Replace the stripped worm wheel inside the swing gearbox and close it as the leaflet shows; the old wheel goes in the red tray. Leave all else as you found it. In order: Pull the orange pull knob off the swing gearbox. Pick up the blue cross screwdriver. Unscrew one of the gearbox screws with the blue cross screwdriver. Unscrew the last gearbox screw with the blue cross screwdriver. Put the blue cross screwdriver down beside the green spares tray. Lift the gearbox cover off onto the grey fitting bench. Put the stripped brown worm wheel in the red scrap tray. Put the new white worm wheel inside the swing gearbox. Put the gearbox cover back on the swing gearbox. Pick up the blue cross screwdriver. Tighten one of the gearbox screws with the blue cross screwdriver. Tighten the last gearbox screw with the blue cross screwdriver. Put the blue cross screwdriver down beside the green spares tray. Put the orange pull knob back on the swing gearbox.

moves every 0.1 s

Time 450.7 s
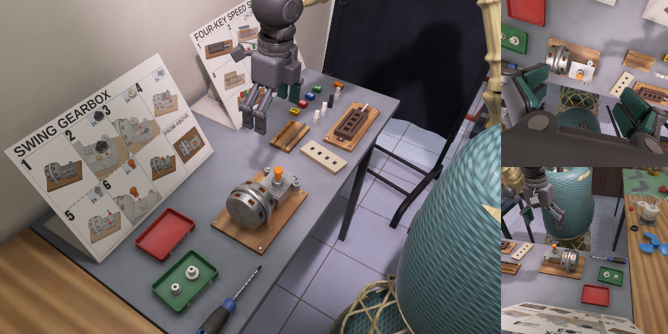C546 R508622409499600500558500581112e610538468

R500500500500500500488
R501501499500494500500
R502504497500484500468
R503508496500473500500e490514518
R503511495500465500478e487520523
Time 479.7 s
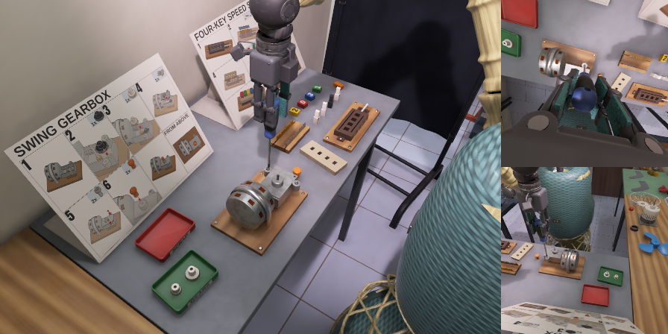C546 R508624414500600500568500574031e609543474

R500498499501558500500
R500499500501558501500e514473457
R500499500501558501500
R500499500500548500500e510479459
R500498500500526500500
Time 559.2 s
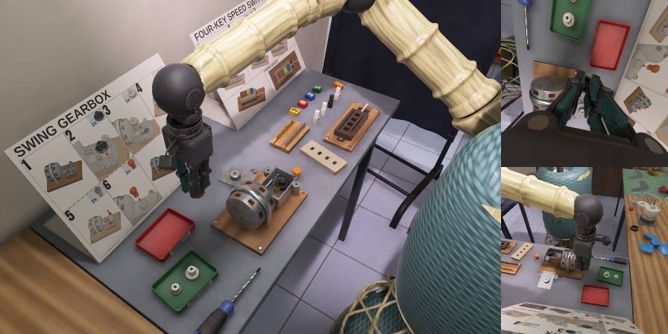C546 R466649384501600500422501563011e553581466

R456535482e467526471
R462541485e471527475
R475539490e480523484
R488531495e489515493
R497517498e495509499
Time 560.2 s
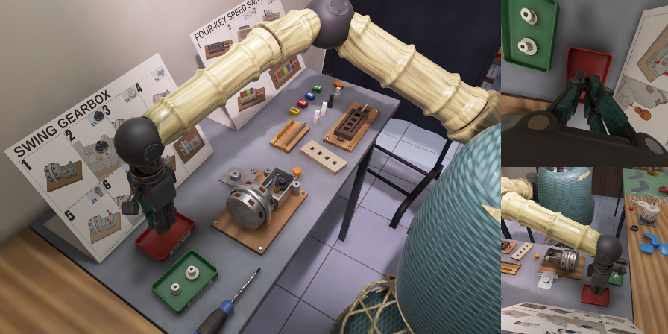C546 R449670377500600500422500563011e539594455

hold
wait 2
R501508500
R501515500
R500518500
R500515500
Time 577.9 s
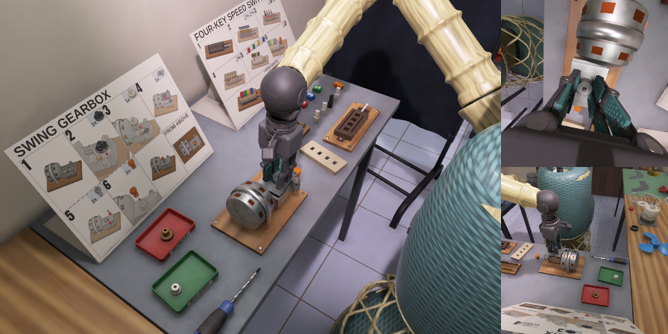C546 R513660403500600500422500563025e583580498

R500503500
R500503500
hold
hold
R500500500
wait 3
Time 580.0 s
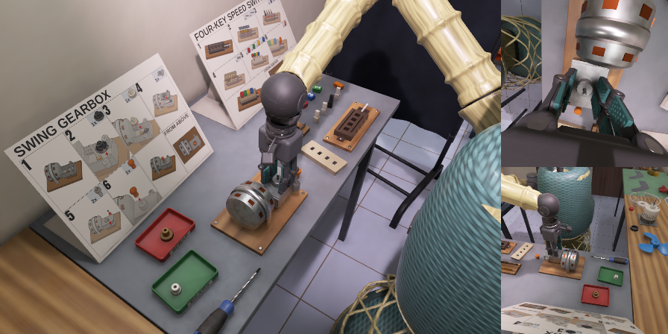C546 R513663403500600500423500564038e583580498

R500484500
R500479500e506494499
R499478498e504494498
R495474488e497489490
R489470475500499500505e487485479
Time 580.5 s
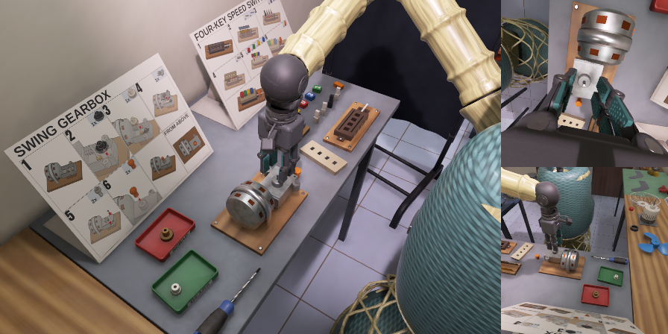C546 R512652401500600500423500564038e584576496

R483478460e475486468
R479489451500499500500e466490461
R477499447500499500500e462494457
R477504446500499500506e462497456
R477508446500498500500e462500455
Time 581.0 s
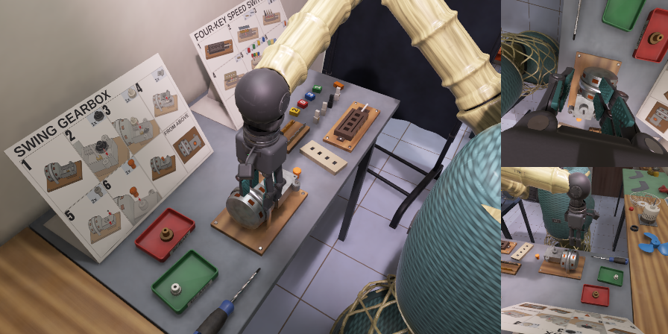C546 R501646375500600501422500562049e566571474

R477512446e464503455
R478515447499499501500e466506455
R479518449499498501503e469509456
R479520450e470512455
R479524451500499501500e471514455
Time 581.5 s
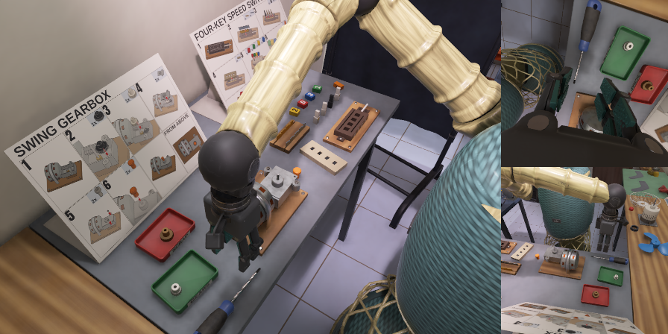C546 R489654346501600500420501560052e548575448

R480529453500499501500e473517457
R482532458499499501500e476519461
R488531472499499501500e483517473
R493526485e489513485
R497516495
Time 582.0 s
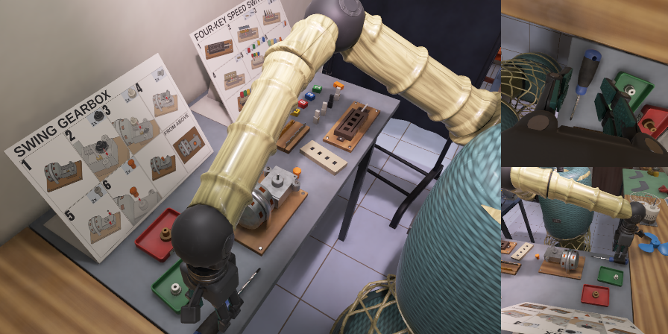C546 R481670327501600500419500558052e536584430

hold
R500500500
hold
hold
R498502499500501500500
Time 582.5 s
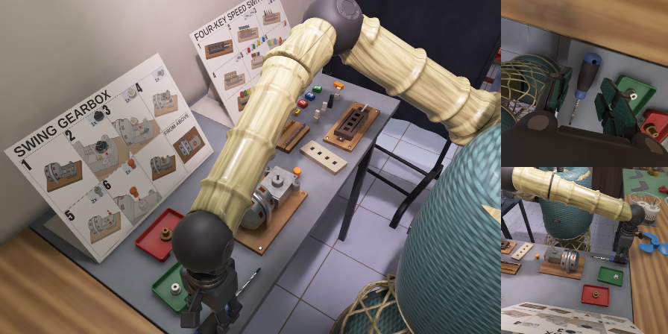C546 R481671327500600500419500558052e536584430

R496505497500502500500
R497512497
R500518499
R501520500e495509500
R500517500e495509500
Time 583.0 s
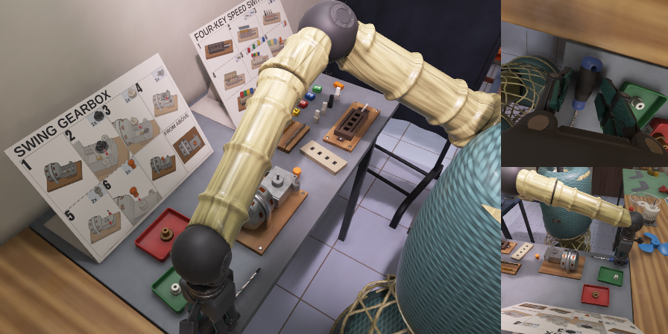C546 R480679326500600500420500560052e534587428

R500511500e497505500
hold
hold
R500499500500500500460
R500499500500500500460
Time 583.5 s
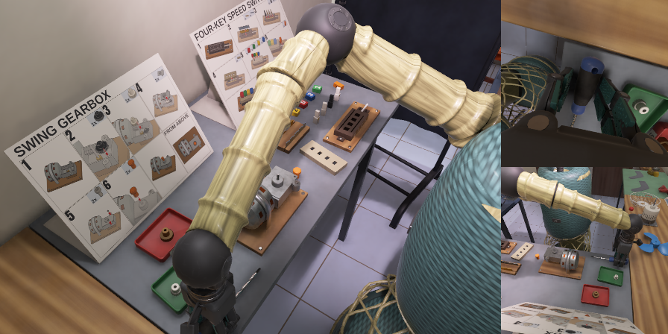C546 R480681326500600500420500560042e533588428

R500500500500500501460
R500500500500500500467
R500500500500500500500
hold
hold
hold
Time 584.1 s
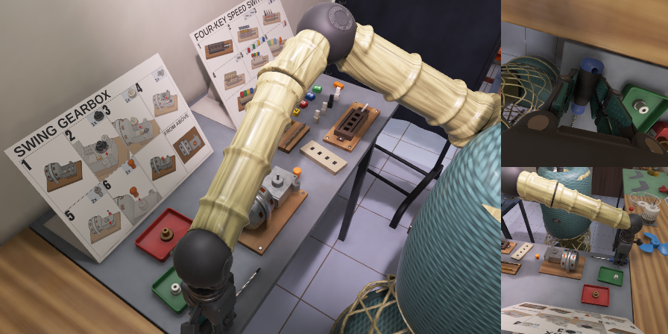C546 R480681326500600500420500560032e534588428

hold
R500490500
R500479501
R500466507499503501500e510486511
R500458515498507502500e515482520
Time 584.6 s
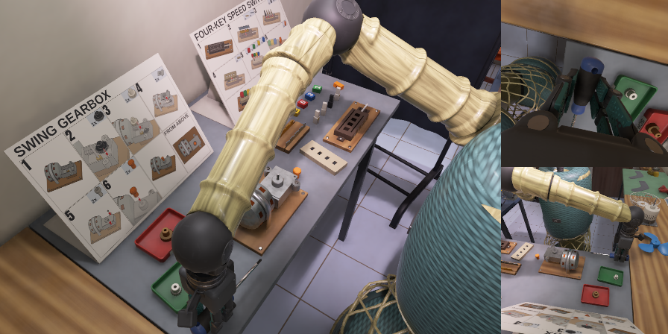C546 R480670328498600499422499562032e536584430

R499454527496512503500e522476530
R500455535494516505500e528474538
R500458541494519506500e533473541
R500462545494520507500e536474540
R499465547495521508500e540473537
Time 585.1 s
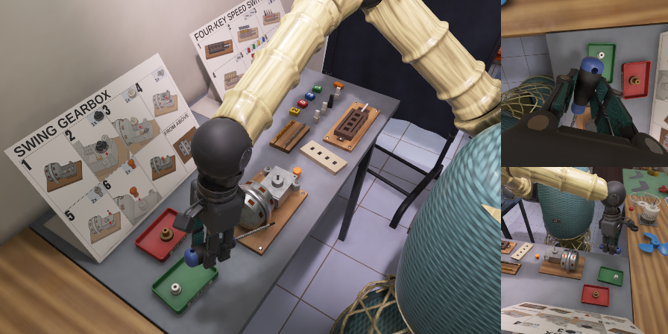C546 R480647349484598490447500585032e553570450

R499467549496522509500e543473533
R499469550496523509500e545473529
R499472552497524510500e546473525
R499474554498524511500e547473519
R499477555499525511500e547473513
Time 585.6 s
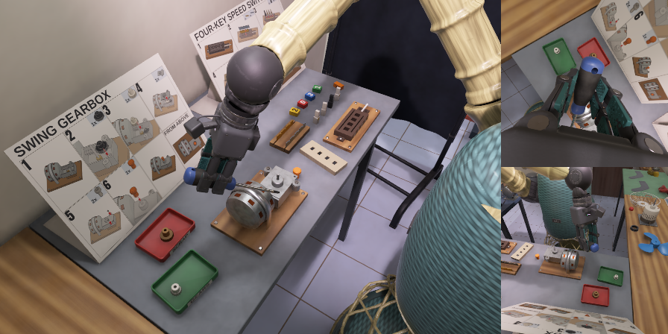C546 R479632378462592496490500599032e578555466

R499480556500526512500e545473506
R499484557502526512500e542473499
R500489558503526512500e537475492
R500497558504527512500e530477486
R500511555505525511500e518481481
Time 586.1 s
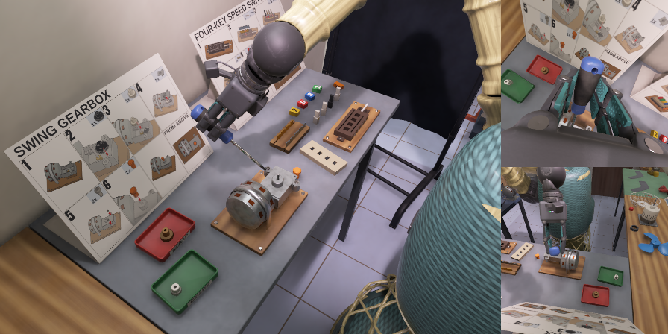C546 R478627410446581521539502592032e600542466

R500524549506522509500e505486478
R500534534505516505500e492494481
R500538517503509503500e484501486
R500532506
R500521501
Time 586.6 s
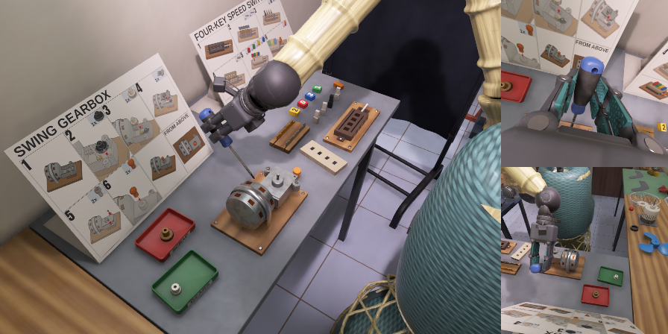C546 R478643423445575537556501583032e597539459

R501510499
hold
hold
hold
R503500497
R506500495
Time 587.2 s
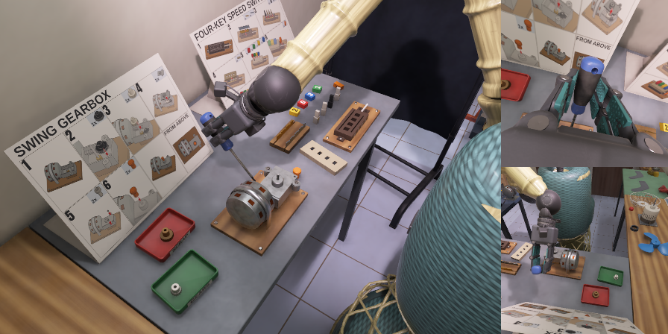C546 R479645423445575536556501583032e596539458

R507500494
R508498494500500498500
R511493493496501493500e506502510
R514487490492501488500e508507521
R518485487489500485500e507510526
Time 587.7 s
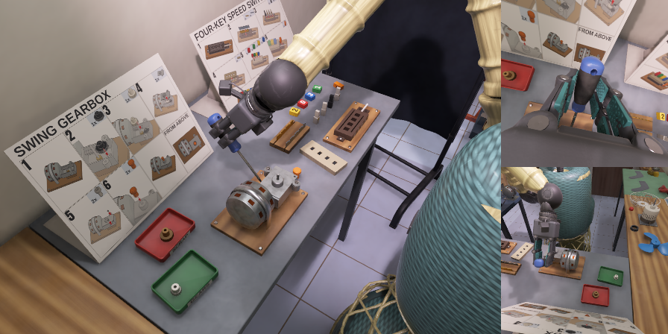C546 R484642419452581533557500582032e599539461

R521484485488499482500e504513528
R521486485488500482500e500514525
R521489484487500482500e497515523
R522491484488500482500e495515520
R523493484488500483500e493515518
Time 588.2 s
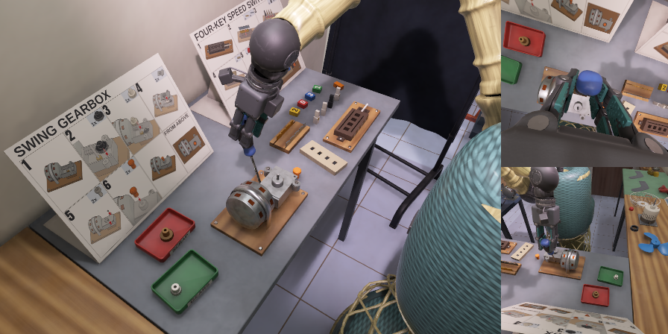C546 R496635411480597514556500583032e599546473

R522496484488501483500e491515516
R519498486490501485500e490515514
R509500493493500490500e492511509
R500500500e495506505
R498499501e496504503
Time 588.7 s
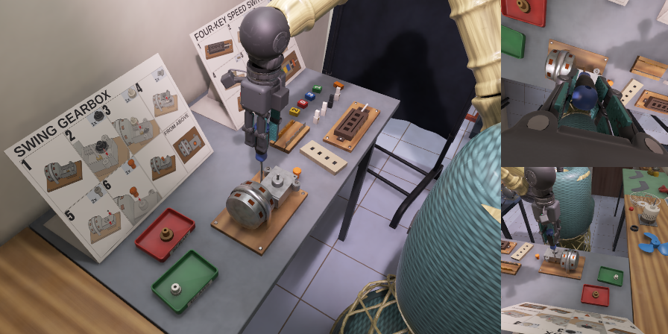C546 R503634406500600500556500583032e596551478

Re498502501
R500500500
hold
R500498500
R500490500
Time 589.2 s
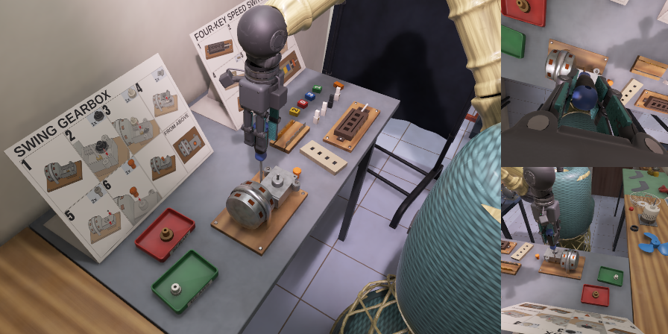C546 R503633406501600499556500583031e596551478

R500482500501498500500
R500482500500485500500e500504506
R500487501500471500500e495514516
R501492503500463500500e493520520
R502494503500460500500e492521520
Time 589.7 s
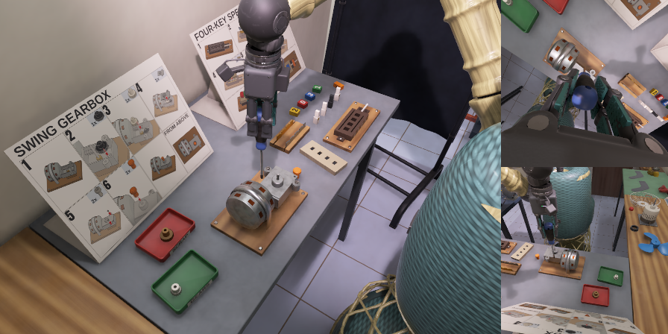C546 R504625407500600500514500599031e595556483

R502495502500458500500e491522518
R501496502500458499500e491522517
R501497503499458499500e491522516
R502496503499457500500e491522515
R502497502500457500500e490522514
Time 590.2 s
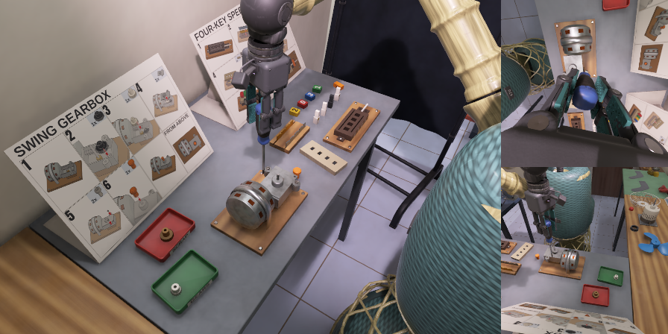C546 R505623409500600500437500578031e590568493

R502497502500457500500
R501497502500457499500e490522512
R502497502500456500500
R501498502500456500500e490522510
R502498502500456499500
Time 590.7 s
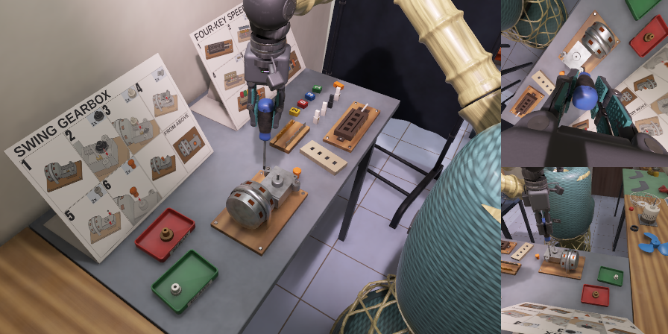C546 R505622410500600500400500505031e585580499

R502499503500457499500e490522509
R502498502499457500500
R502499502499457500500e500505503
R502499502500457500500e503499501
R502498502500457500500e504496500
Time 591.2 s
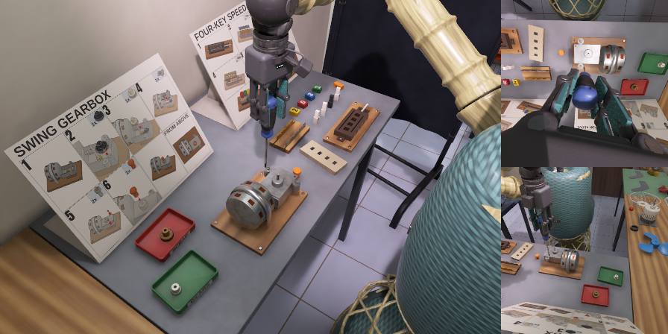C546 R507621412500600500429500429031e583586502

R501499503500457500500
R502499503500457500500e502501502
R502500503500457500500e502501502
R502499502500457500500e504497501
R501500503500458499500e502500502
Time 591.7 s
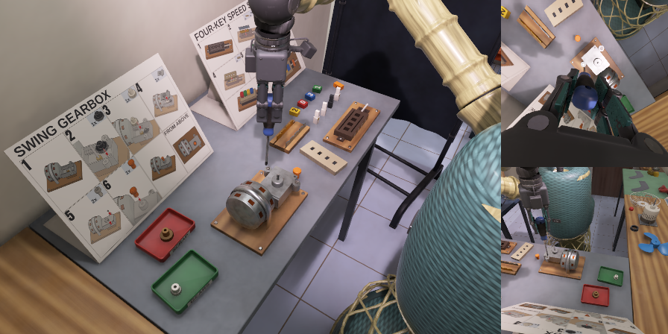C546 R507621414500600500504500400031e584586503

R502500502500459499500
R501502502499460500500
R501503502499468500500e493519506
R501504502500477500500
R500503500500488500500
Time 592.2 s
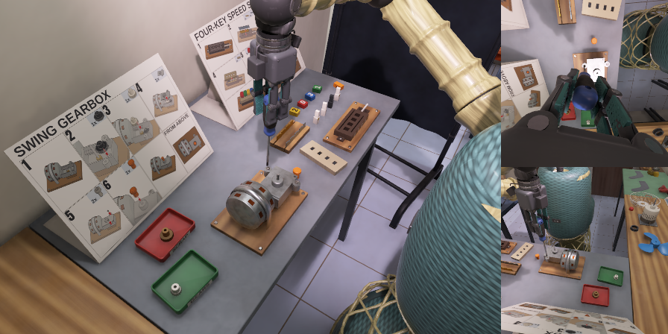C546 R508622415500600500559500420031e582593505

hold
hold
R501499500500500500500
hold
R501501501
R501503501
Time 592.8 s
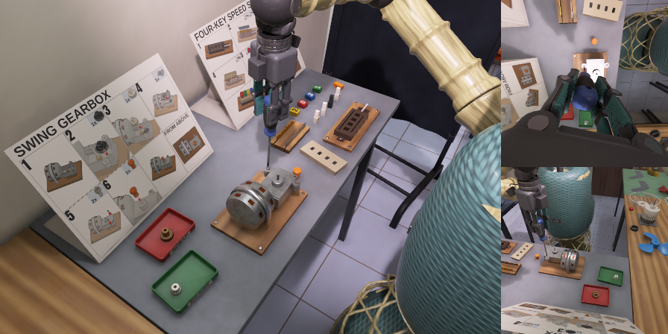C546 R508623415500600500560500420031e582594506

R500505501
R500506500
hold
R500502500501499500500
hold
